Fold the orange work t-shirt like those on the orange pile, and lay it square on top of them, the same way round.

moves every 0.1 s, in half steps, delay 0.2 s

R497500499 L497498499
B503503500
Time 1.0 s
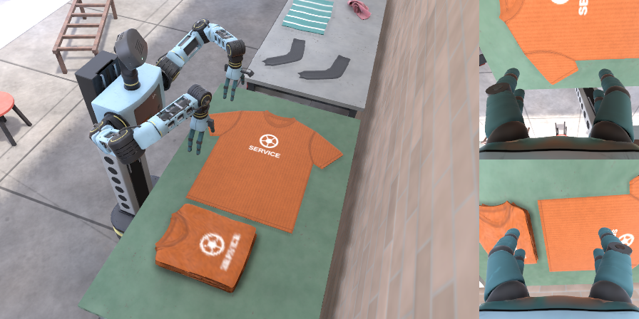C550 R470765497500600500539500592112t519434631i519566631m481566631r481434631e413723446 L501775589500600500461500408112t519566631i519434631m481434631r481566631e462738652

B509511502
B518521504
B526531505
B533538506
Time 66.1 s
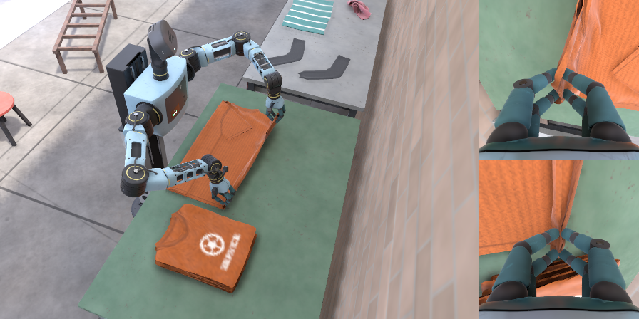C550 R496830468529595489589469467000t519494630i519510630m481507628r481492628e415758439 L554806575519598493408520535000t520507631i519494632m481496632r481511631e508749647

R524498490 B489500500
R527498491 L498498501 B488500500
R531500489 B487500500
R533500490 B486500500
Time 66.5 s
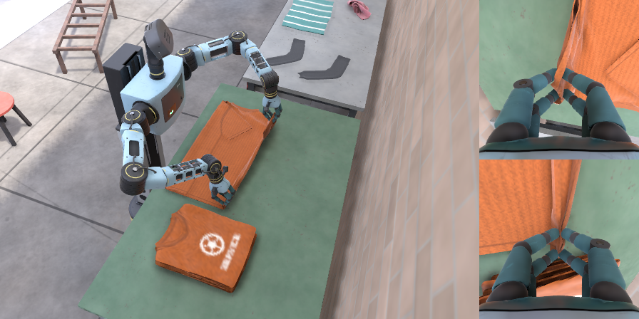C550 R495830468529595489589469467000t519494630i519510630m481507628r481492628e413758441 L550806576519598493408520534000t520507631i519494632m481496632r481511631e504749648

R534498487 B485500500
R535498489 B484500500
R536498486e534492510 B484500501
R539498487 Le501498495 B484500501
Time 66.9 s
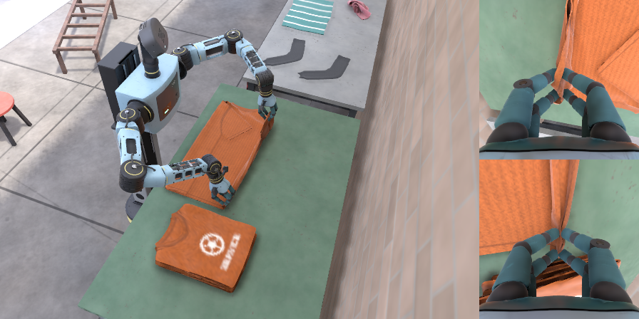C550 R495830468529595489589469467000t519494630i519510630m481507628r481492628e412758444 L544806579519598493408520535000t520507631i519494632m481496632r481511631e498749650

R540498486 B483500500
R540496486 B483500500
R540498486 B483500500
R540498486 B483500500
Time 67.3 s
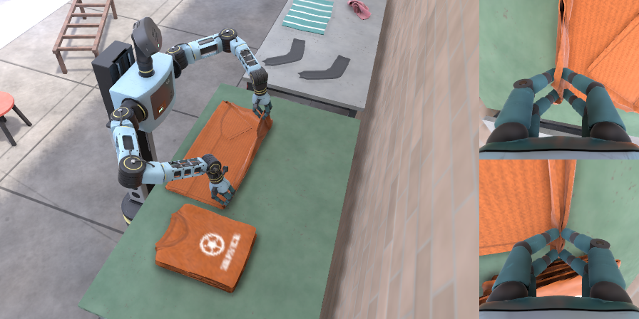C550 R495830469529595489589469467000t519494630i519510630m481507628r481492628e410756448 L537806581519598493408520534000t520507631i519494632m481496632r481511631e491749653

R540500486 B484500500
R539498487 B484500500
R539498487 B484500500
R537498488 B485500500
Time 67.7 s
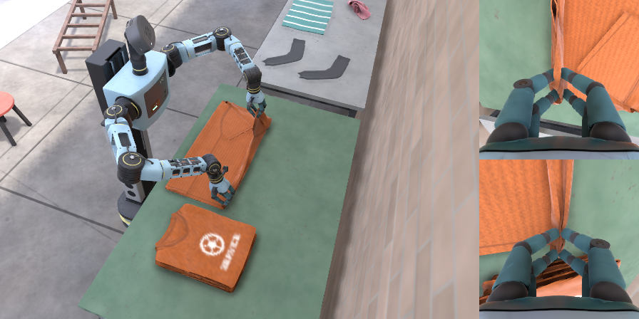C550 R495830468529595489589469467000t519494630i519510630m481507628r481492628e409757453 L530806584519598493408520534000t520507631i519494632m481496632r481511631e484749655

R533498490 B486500500
R532498488 B486500500
R531498489 B487500500
R529498490 B488500500
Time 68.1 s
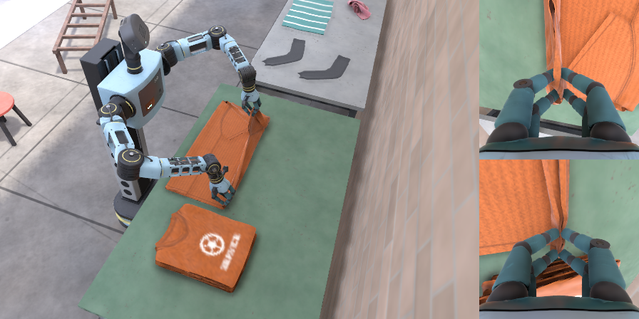C550 R496830469529595489589469467000t519494630i519510630m481507628r481492628e408758457 L524806586519598493408520534000t520507631i519494632m481496632r481511631e478749657

R525498492 B490500500
R523498491 B491500500
R519500493 B492500500
R517500493 B493500500
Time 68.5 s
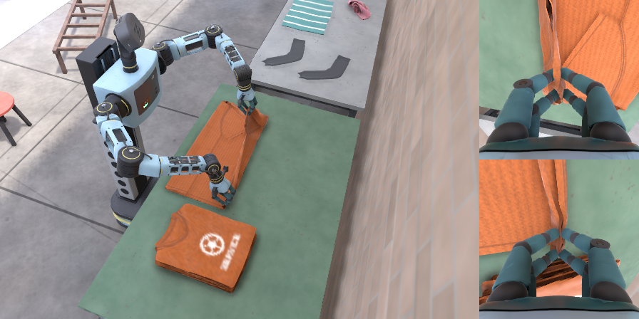C550 R496830468529595489589469467000t519494630i519510630m481507628r481492628e407758460 L520806587519598493408520534000t520507631i519494632m481496632r481511631e474749659

R513498495 B494500500
R510498497 B496500501
R506498499 B498500500
hold
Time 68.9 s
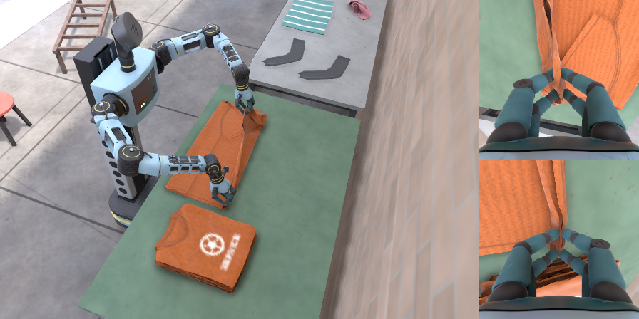C550 R496830468529595489589469467000t519494630i519510630m481506628r481492629e407759462 L518806588519598493408520534000t520507631i519494632m481496632r481511631e471749660

hold
hold
hold
hold
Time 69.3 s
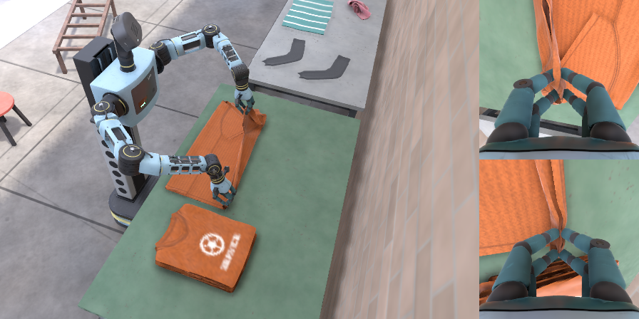C550 R497830468529595489589469467000t519494630i519510630m481506628r481492629e407759463 L518807588519598493408520534000t520507631i519494632m481496632r481511631e471749660

hold
hold
hold
hold
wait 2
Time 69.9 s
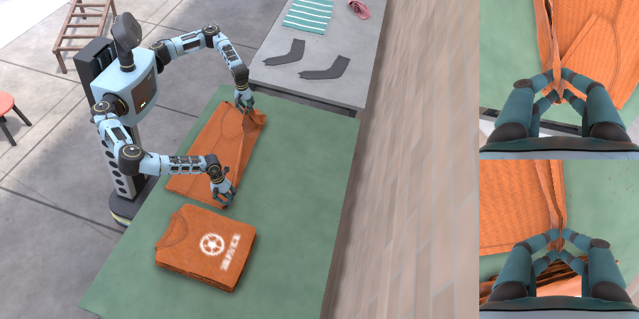C550 R497830468529595489589469467000t518494630i519510630m481505628r481492628e407759463 L518806588519598493408520534000t520507631i519494632m481496632r481511631e471749660

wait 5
R492498502499500498500 L492504502499500498500
R489500504499500494500 L484508505497500495500
R481500507497500490500 L474516511497500490500
R475500508496500489500 L466520513496500489500
R468500509494500485500 L459530517494500485500
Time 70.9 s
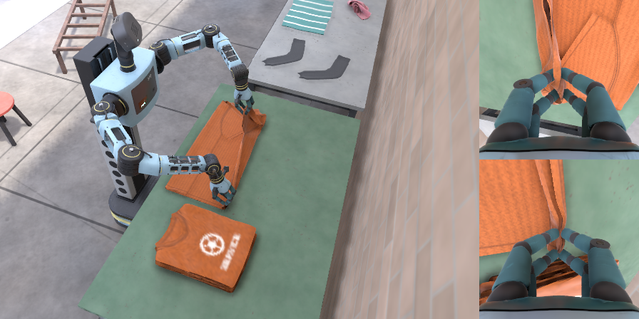C550 R496830469531594488589467467000t518494630i519510630m481505628r481493628e405759461 L517807589520598492409522534000t520507631i519494632m481496632r481511631e470750662

R464500509494500482500 L453538518494500482500
R462502510493500481500 L448544518493500481500
R461502513493500481500 L448548518493500483500
R463504512493500481500 L450550517493500483500
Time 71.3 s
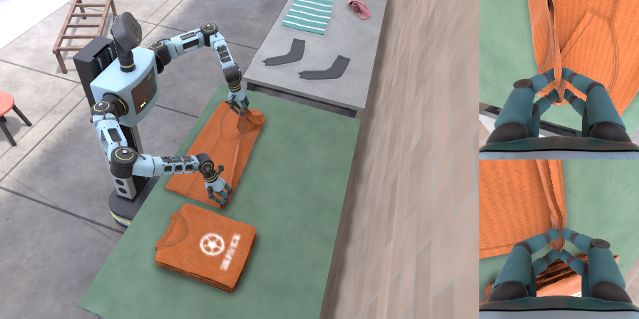C550 R491830470539591485585459468000t518494630i519510630m481505628r481493628e398759458 L510812591529595490411531533000t520507631i519494632m481496632r481511631e466752669

R466508513493498481500 L453552515493500483500
R468512512493500481500 L455554514494500485500
R470514513494500482500 L457554513494500485500
R472514512495500484500i500460469 L461552513495500487500
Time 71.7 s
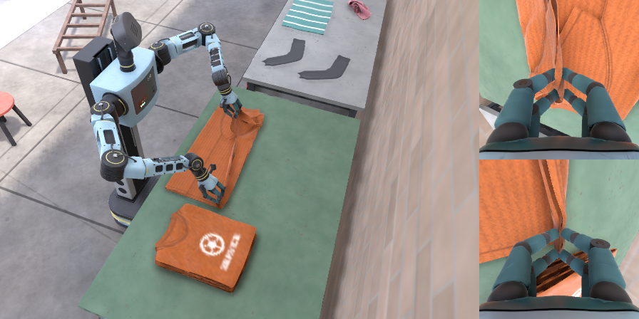C550 R486831472548586482580448471000t518494630i519510630m481505628r481492628e390760455 L503821594538591486414541532000t520507631i519494632m481496632r481511631e463757675

R476514510496498486500 L468546512496500489500e489516513
R482512506497500490500 L475536508497500490500
R487510505498500492500 L481526507
L489516504498500497500t498470480
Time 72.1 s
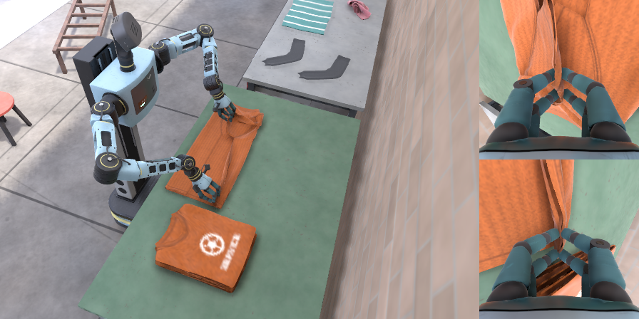C550 R482833473556580480575440472000t518494630i519510630m481505628r481492628e386762454 L497829596545588483418548530000t520507631i519494632m481496632r481511631e460760678

R495502503
hold
L498500501
hold
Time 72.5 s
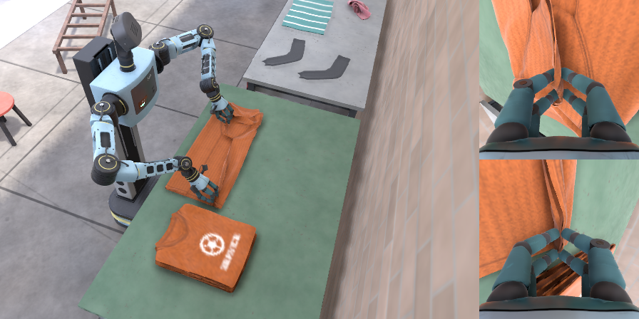C550 R481834474558579479574438473000t518494630i519510630m481505628r481492628e385763454 L496832596547587483419550530000t520507631i519494632m481496632r481511631e460761678

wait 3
L500498500
R497500499 L503498498501500497500
R497502499499500498500 L509498495
L512498493500500496500
R497502502 L514498492
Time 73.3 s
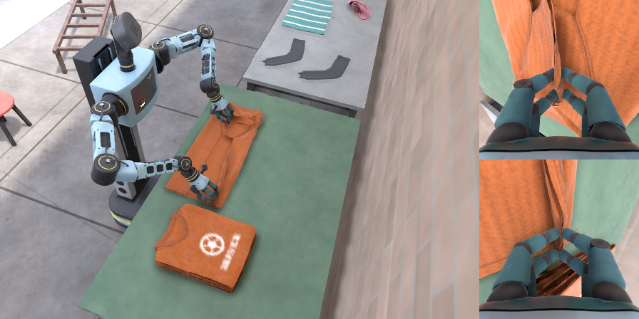C550 R481835474558579479574438473000t518494630i519510630m481505628r481492628e385763454 L496832596547586483419550530000t520507631i519494632m481496632r481511631e460761678

R497502502499500498500 L514498492497500495500
L513498495
L510498497
R498500501
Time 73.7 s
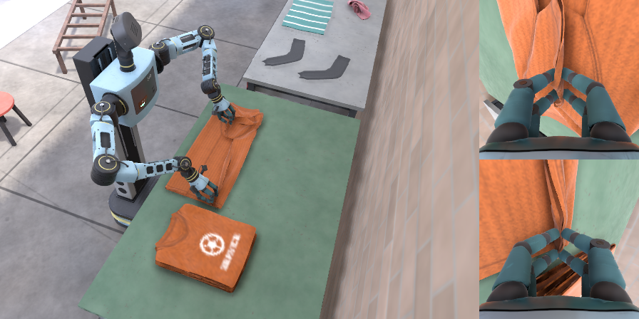C550 R480835474559578478573438473000t518494630i519510630m481505628r481492628e385763454 L499832595549585482420552529000t520507631i519494632m481495632r481511631e461761677

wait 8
Rt500527482m500468475 Li500541464
R497498499t500518488i500470479m500477484r500525483 L496500500t499479487i500531476m500532475r500467478
R497496499t500496498i500495495m500501498r500501497 L494500501t499502497i500504494m500503494r500493494
Rt500478501i500517500m500522503r500480502 L490500503t499521500i500479499m500478499r500516499
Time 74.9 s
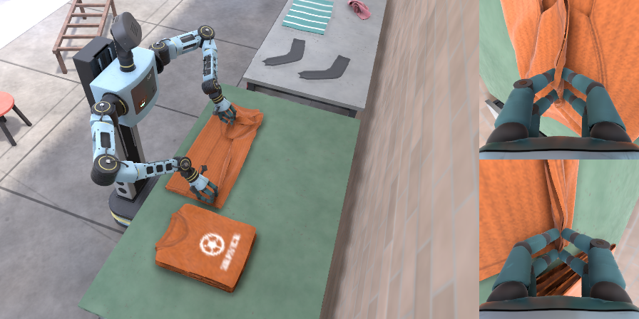C550 R480835474559578478573437473000t518494630i519510630m481505628r481492628e385764454 L500832594550585482420553529000t520507631i519494632m481495632r481511631e461761676

R497494502t500475502i500523501m500526503r500476502 L489498504t499525501i500475500m500473499r500521500
R495494503t500479502i500523503m500524503r500478503 L487498505501500502500t499522501i500475501m500474500r500522501
R493494504501500502500t500492500i500511501m500512501r500489501e499490498 L482498506t499508501i500488501m500487500r500511501
R489494504t500498500i500503500m500504500r500497500 L481498507502500503500i500496500m500496500r500503500
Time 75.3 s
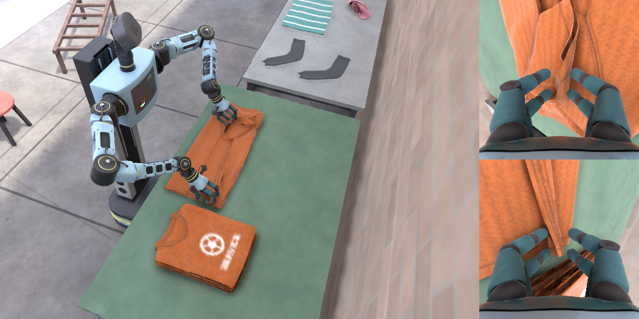C550 R480835474559578478573437473042t518470631i519528631m481528631r481472631e384763453 L498832595549585482420553529042t519530631i519472631m481472631r481528631e461761677

R482496506501500506500r500499500 L476498507504500507500m500501500
R476494507503500510500m500499500 L473498509504502511500t500499500
R471494510504500514500 L471496510505500513500
R468494512506500518500 L470494513506500518500
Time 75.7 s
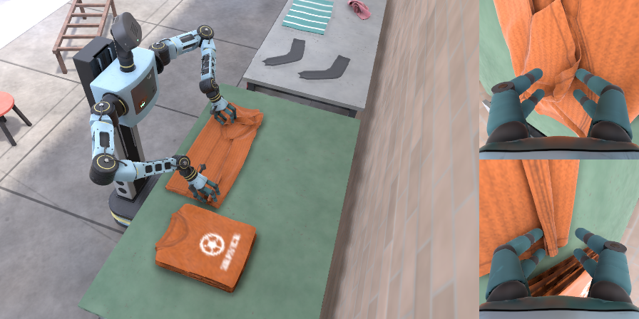C550 R478834475557580479575440473047t518469631i519531631m481532631r481469631e383762453 L495832596546587483419549530047t518532631i519468631m481469631r481531631e460761678

R466494513508500521500 L470492513507500519500
R464492514509500523500e497494499 L469490511508500521500e500484500
R464486514510500524500e499486498 L469486511508500521500
R466482513510500524500e500482500 L470480508509500523500e502482496
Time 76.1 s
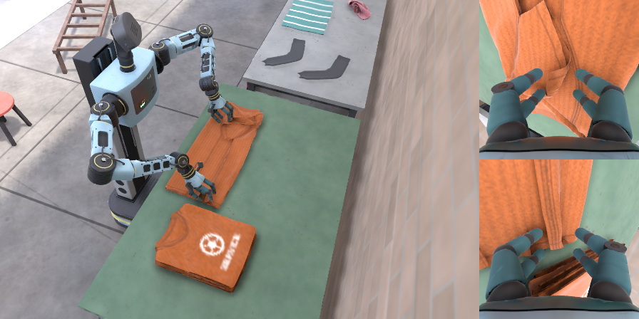C550 R472833477548586482581449470047t518468631i519531631m481531631r481469631e382761453 L490831598537592486414540532047t518531631i519468631m481469631r481531631e459760679

R475474508511500526500 L476472507509500523500
R484468505509500527500 L487466505509500523500
R495450503509500527500 L498454501508500521500
R499436503508500525500 L504444500507500519500
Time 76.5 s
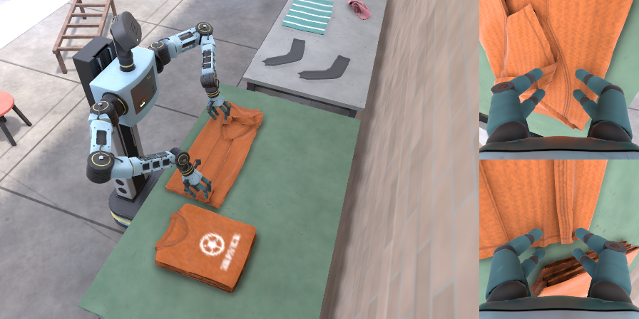C550 R468830478535593487587463468047t518468631i519531631m481531631r481469631e382758453 L486827599526596491410528534047t518531631i519468631m481469631r481531631e460757678

R501424502509500523500 L508434498507500517500
R500422500508500521500 L510432497506500515500
R500424500507500519500 L510436494505500513500
R499432503506500515500 L510442494504500511500
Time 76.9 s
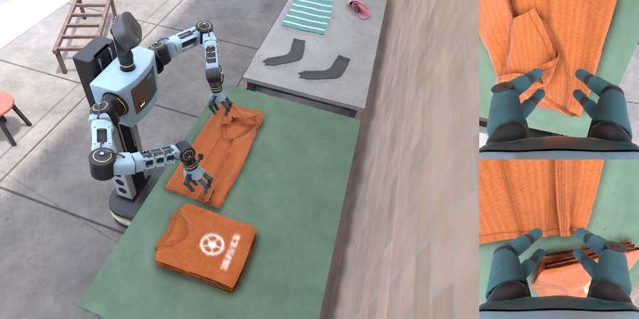C550 R468819478522597492591476466047t518468631i519531631m481531631r481469631e385754454 L487817599516599494408517534047t518531631i519468631m481469631r481531631e461754676

R501444502504500511500 L511454496
R498456501503500510500 L510464497503500505500
R498472501 L504478500
L502488499
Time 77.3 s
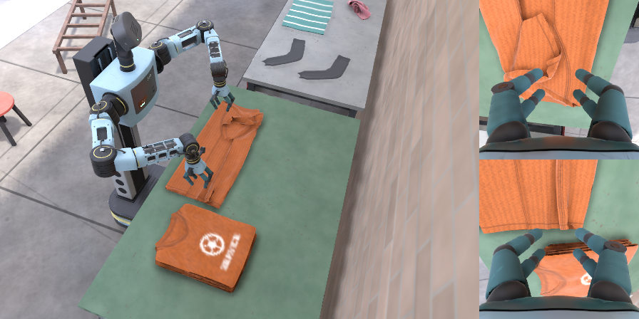C550 R468809479515599495593484466047t518468631i519531631m481531631r481469631e388751455 L489809598511599496407511535047t518531631i519468631m481469631r481531631e463751674

hold
hold
hold
hold
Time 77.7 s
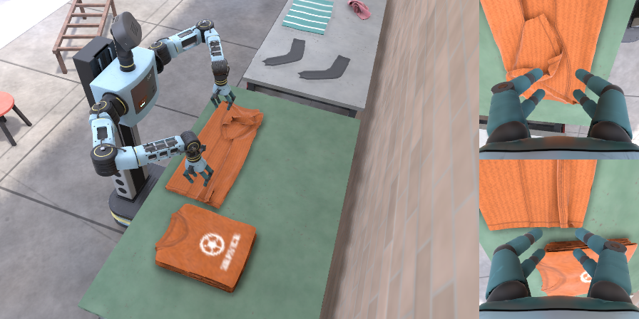C550 R468808478513599495593486466047t518468631i519531631m481531631r481469631e388750455 L489808598510599497407510535047t518531631i519468631m481469631r481531631e463751673

B501494505
B502484514
B504472524
L496498493500500500500 B505461533
B507452541
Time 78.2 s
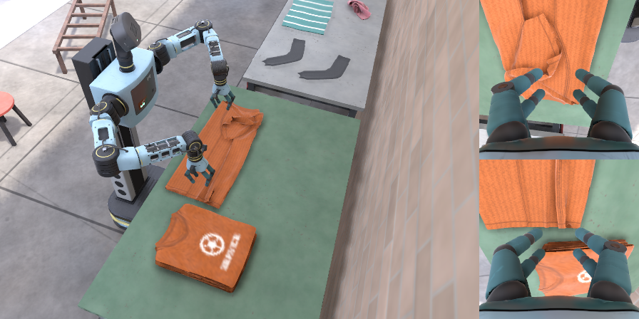C550 R470807477513599495594486470047t518468631i519531631m481531631r481469631e392750449 L487808597510599497406511531047t518531631i519468631m481469631r481531631e458751670

B508445547
B510440552
B510438554
B510437555
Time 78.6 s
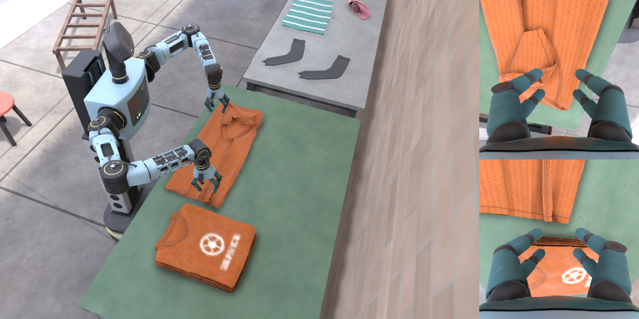C550 R480808468514599497597486483047t518468631i519531631m481531631r481469631e406750430 L480808589510599498402511518047t518531631i519468631m481469631r481531631e441751659

B510439553
B510442550
B508449544
B506457537
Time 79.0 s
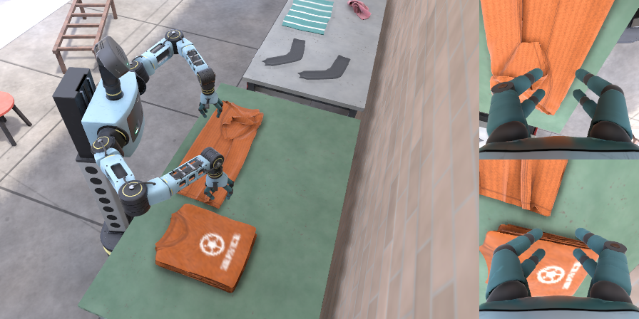C550 R493808459514599500599486499047t518468631i519531631m481531631r481469631e426750411 L474808579511599500401511502047t518531631i519468631m481469631r481531631e424751642

B505466529
B503477520
B501489510
hold
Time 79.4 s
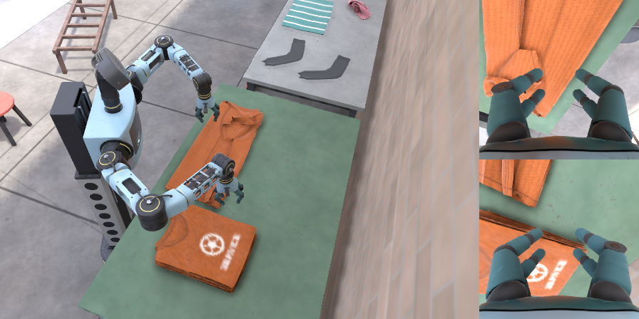C550 R501808455514599501599486508047t518468631i519531631m481531631r481469631e438750401 L471808573510599501401510493047t518531631i519468631m481469631r481531631e415751632

hold
hold
hold
R499500498500498500500t500502500i500499500m500499500r500501500 L498500492500504500500t500499499i500502500m500501500r500499500
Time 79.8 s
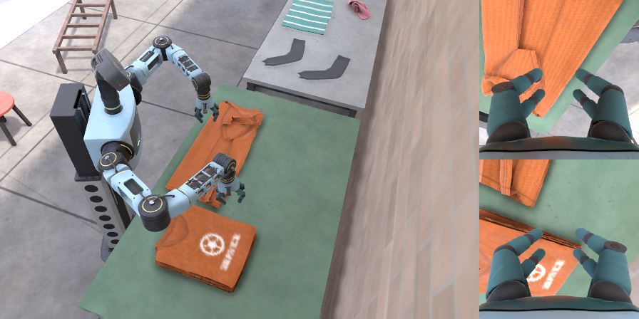C550 R501807456514599501599486508047t518468631i519531631m481531631r481469631e439750401 L470808574510599501401511492047t518531631i519468631m481469631r481531631e415751631

R496500500500496500500t500503500i500495500m500495500r500505500 L493500488500508500500t500497500i500505500m500504500r500496500
R493500504500492500500t501500500i500499500m500499500r500501500 L489500481500512500500t500499500i500501500m500500501r500500501
R490502506498490501500t501500500 L486502476500518500500m500500501r500500501
R490502506498486501500t500499500 L483502466501524502500i500499500m500499500r500501500
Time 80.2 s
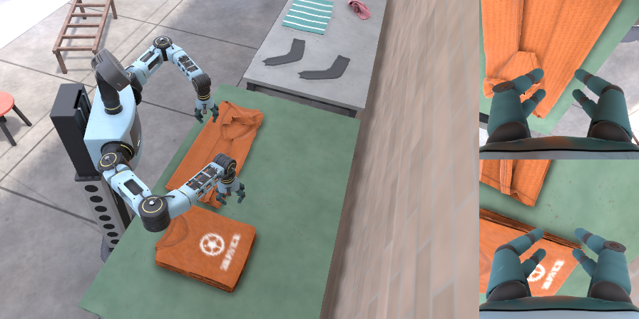C550 R501808456514599501598486510043t519470631i519529631m481528631r481471631e439751401 L470808572510599501401510496042t518529631i519471631m481471631r481529631e416751631

R488504507498484501500 L480504458503528501500
R487504510499480503500 L477504449503534501500
R485506511499478503500 L473506442501540502500
R484504512499476503500 L471506438501542502500
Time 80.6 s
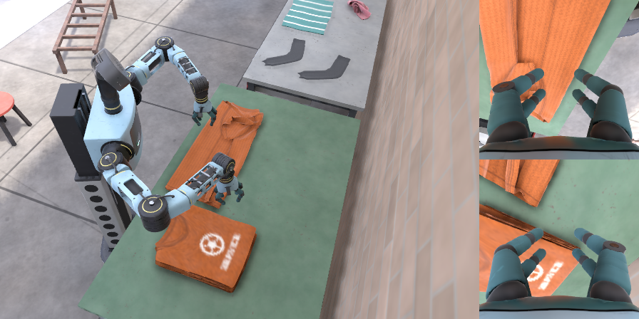C550 R499809457513599501597487519044t519470631i519530631m481530631r481470631e439751401 L467809566510599500401510511043t518530631i519470631m481470631r481530631e419750629

R484506512499476503500 L471506438501544502500
R484504512498476504500 L470504436501544502500
R484506512498476504500 L470506436501544502500e539490468
R484506512497474502500 L470506436501544502500
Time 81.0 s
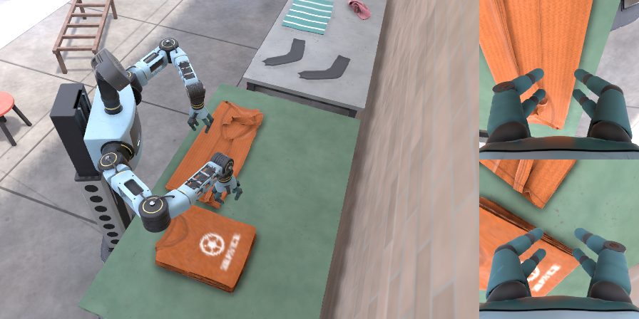C550 R497810459511599502594489532044t519469631i519530631m481530631r481470631e439751401 L463810555509600499407509535043t518530631i519470631m481470631r481530631e425750625

R482506513498474501500 L470506436501544502500
R482506513499474503500 L472504435501544502500
R482504513499476503500 L473506437501544502500
R484504512498476504500 L471506438501544502500
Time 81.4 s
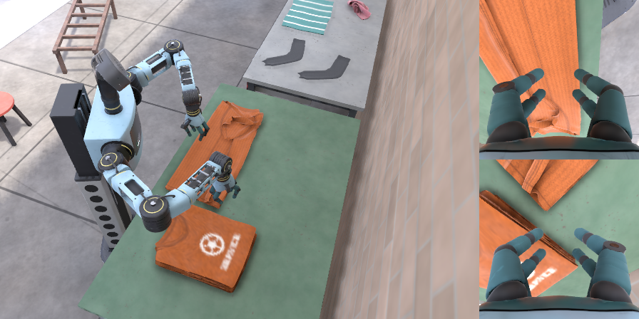C550 R494811461510599503589490545044t519469631i519530631m481530631r481470631e439752401 L458811545508600498418507557043t518530631i519470631m481470631r481530631e432748618

R484506512498476504500 L471506438501544502500
R484506512499476503500 L470506436501544502500
R484506512498476501500 L470506436501544502500
R484504512498474501500 L470506436501544502500
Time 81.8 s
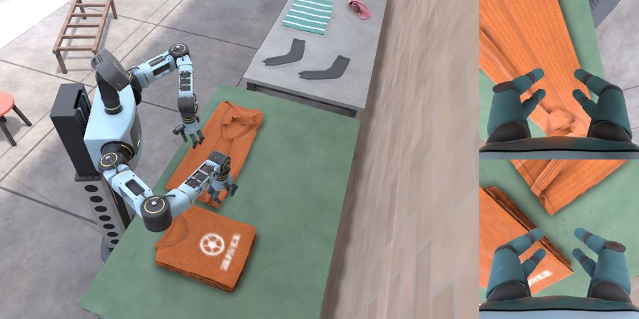C550 R492812463507600503582493557044t519469631i519530631m481530631r481470631e440752402 L454812534506600498435506576043t518530631i519470631m481470631r481530631e439748611

R482504513497474502500e506494506 L471506438501544502500e534494439
R482506513498474504500 L473506437501544502500e533496437
R482506513498476504500 L471506438501544502500
R484506512499476503500 L470506436501542502500
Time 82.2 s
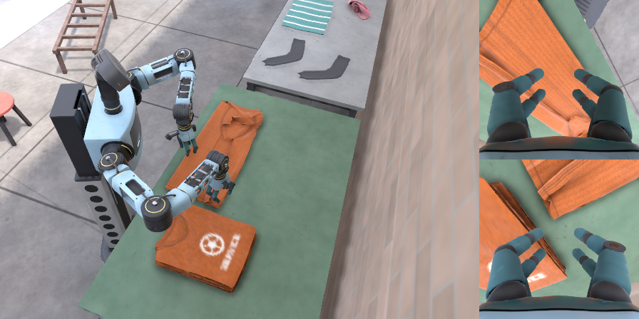C550 R490813465506600502573494568044t519469631i519530631m481530631r481470631e441752402 L449813524505600498455504589043t518530631i519470631m481470631r481530631e444748601

R485506514499476503500 L470504436501542502500
R485504514499476503500 L470504436501544502500
R483504515497474502500 L471506438501544502500
R482504513497474502500 L471506438501544502500
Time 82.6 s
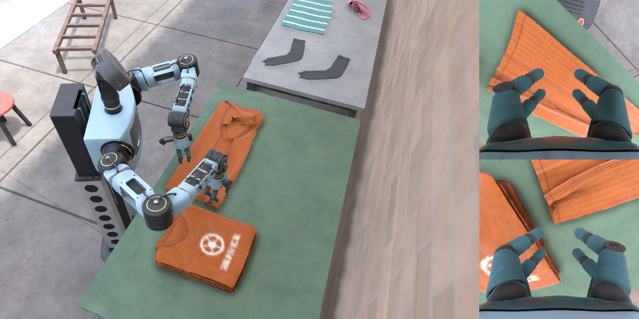C550 R487814467504600502563496578044t519469631i519530631m481530631r481470631e441752403 L445814513503600498478502598043t518530631i519470631m481470631r481530631e449749590

R482506513497476502500 L471506438501544502500
R482506513499476503500 L470506436501544502500
R483506515499476503500 L471506438501542502500
R485506514499476503500 L474504443500540500500
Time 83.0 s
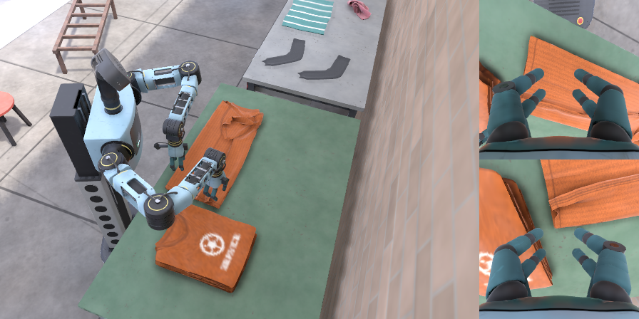C550 R485815469502600501551498586044t519469631i519530631m481530631r481470631e442752404 L440815503501600499504501600043t518530631i519470631m481470631r481530631e452750578

R486504512499480503500 L475504450500536500500
R487504510498482501500 L478504457500532500500
R489502509498486501500 L482502464500526500500
R491502508498488501500 L486502471500520500500
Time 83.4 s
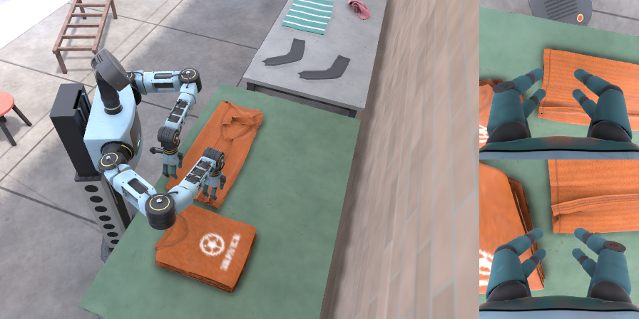C550 R483816470501600501540499592044t519469631i519530631m481530631r481470631e443752405 L437816494500600500525500597043t518530631i519470631m481470631r481530631e452751568

L488500479500514500500
hold
R497498502500498500500 L495500496498504501500
hold
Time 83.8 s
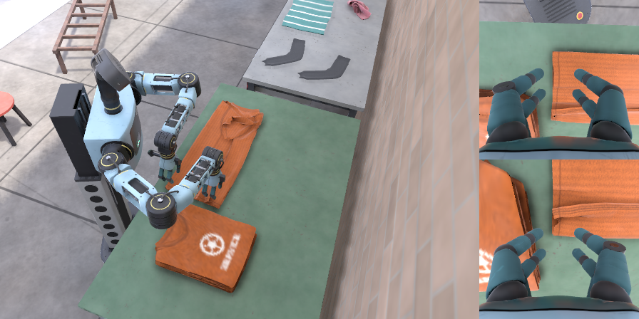C550 R482817471500600500535500594044t519469631i519530631m481530631r481470631e444753405 L435816490500600501534499594043t518530631i519470631m481470631r481530631e452752563

hold
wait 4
R498498504 L498498504
hold
hold
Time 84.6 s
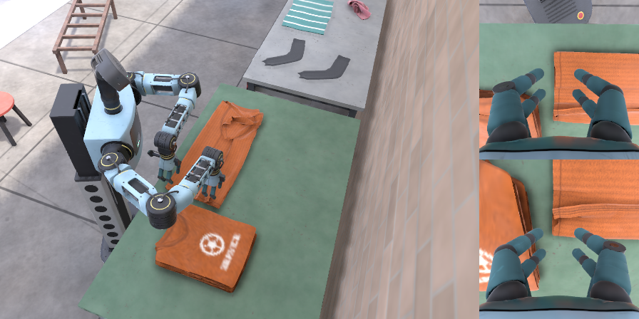C550 R481816471500600500535500594044t519469631i519530631m481530631r481470631e444753405 L435816490500600500534500594043t518530631i519470631m481470631r481530631e452752563

hold
R498512504 L498512504e499498498
R498528504 L499528505
R498548504e507510508 L500548507
R499564505 L501564509
